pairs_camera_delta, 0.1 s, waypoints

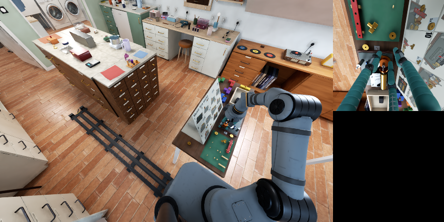R 426 106 827, 0 56 83, -98 15 -10, 43. Base. Camera 822, 0 -57 -82

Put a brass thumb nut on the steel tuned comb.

position x=-33 y=+35 z=+0 rotation rx=-0.4 ry=-5.8 rz=-7.5 grip=-7 | base forward=+0 left=+0 turn_left=+0.0
